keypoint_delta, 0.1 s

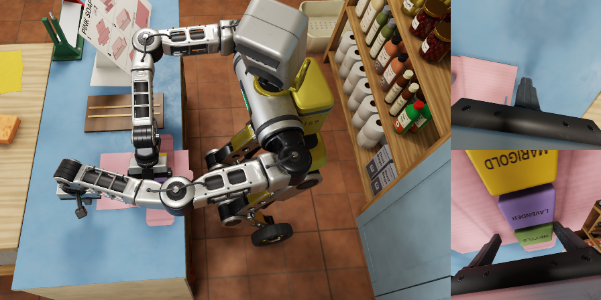R -192 1104 422, 3 90 -43, 100 0 8, 102. L -384 1090 383, -7 100 0, -99 -7 -8, 0. Base. Camera 1121, 3 89 46, 100 -3 0

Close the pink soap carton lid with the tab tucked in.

R500506499504502503496501501 L504514500501501501501501501 B500500500
